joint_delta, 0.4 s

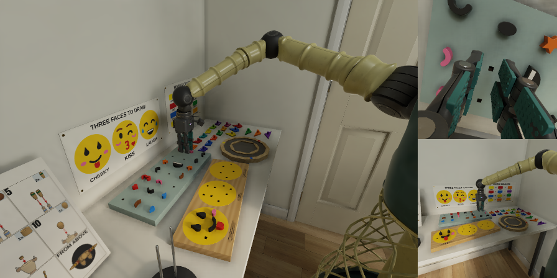R joints 126 62 34 96 -75 -66 -126, 720 -532 82, 0 1 -100, 52 86 1, 22. Torso joints 569. Base. Camera 751 277 510, -15 -89 -43, -99 16 0

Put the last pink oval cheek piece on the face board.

R473508497422513507431500 B500500500
